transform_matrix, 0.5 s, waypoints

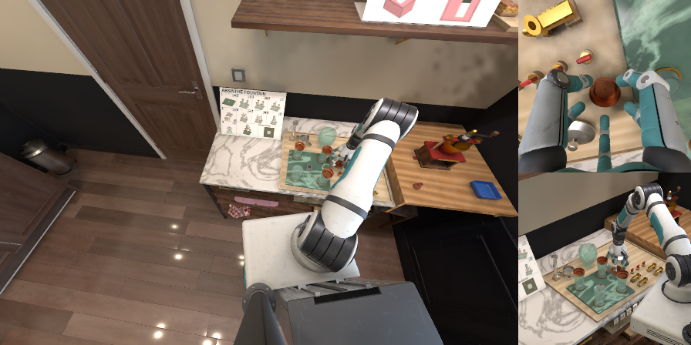R 532 -389 913, 0 0 -100, 100 0 0, 68, tips 0 -42 146, 40 -13 147, 25 34 147, -25 34 146, -40 -13 147. Base. Camera 9 176 1792, 50 -6 -86, -13 -99 0
matrix: -0.004 1.000 0.002 0.532 1.000 0.004 0.002 -0.389 0.002 0.002 -1.000 0.913; gripper: 0.068; thumb: 0.000 -0.042 0.146; index: 0.040 -0.013 0.147; middle: 0.025 0.034 0.147; ring: -0.025 0.034 0.146; little: -0.040 -0.013 0.147
base: 0.000 0.000 0.000

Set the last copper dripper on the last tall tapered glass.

matrix: -0.004 1.000 0.001 0.533 1.000 0.004 0.002 -0.388 0.002 0.001 -1.000 0.897; gripper: 0.065; thumb: 0.000 -0.041 0.146; index: 0.038 -0.012 0.147; middle: 0.023 0.031 0.147; ring: -0.024 0.032 0.146; little: -0.039 -0.012 0.147
